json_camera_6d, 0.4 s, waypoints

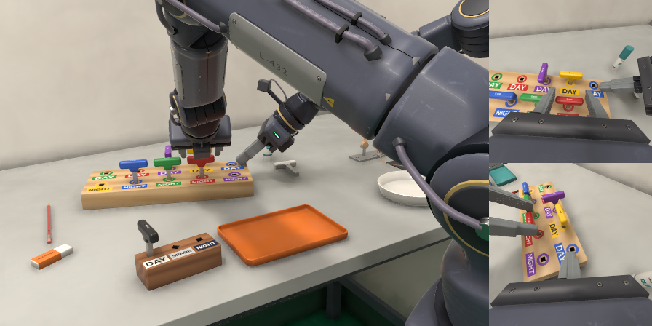R -4 -10 1030, -71 62 33, 14 -34 93, 0. L -90 -26 958, -8 32 94, 99 -8 11, 58. Camera 387, -3 -94 -34
{"right": {"position": [-0.004, -0.010, 1.030], "rotation": [-0.686, -0.711, -0.154, 0.141, -0.338, 0.930], "gripper": 0.000}, "left": {"position": [-0.090, -0.026, 0.958], "rotation": [-0.107, -0.945, 0.308, 0.991, -0.075, 0.112], "gripper": 0.058}}

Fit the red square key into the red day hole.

{"right": {"position": [-0.003, -0.003, 1.030], "rotation": [-0.695, -0.703, -0.150, 0.138, -0.335, 0.932], "gripper": 0.000}, "left": {"position": [-0.089, -0.005, 0.966], "rotation": [-0.107, -0.945, 0.309, 0.991, -0.075, 0.112], "gripper": 0.058}}
